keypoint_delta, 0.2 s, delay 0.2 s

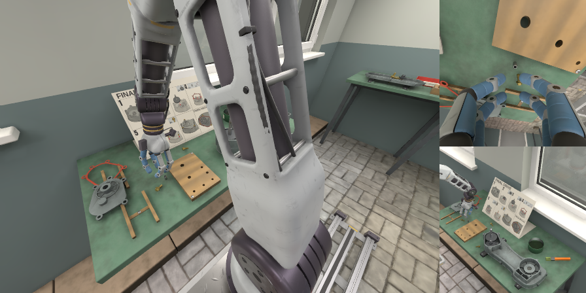R -227 418 367, -12 97 -20, 87 0 -50, 22, tips 19 -19 146, 18 19 146, -18 19 146, -18 -19 146. Base. Head -39 40. Camera 490, 0 64 77, 100 0 0

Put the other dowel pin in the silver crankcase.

R500511500503501498496501502i500500500m500500500r500500500 B500500500
